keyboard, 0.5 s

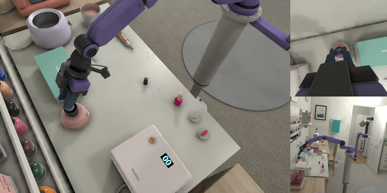R -213 563 311, -41 87 -27, -55 0 83, 28. Camera 695, 6 86 51, 100 -7 0

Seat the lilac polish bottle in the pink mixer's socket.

> f28 x6
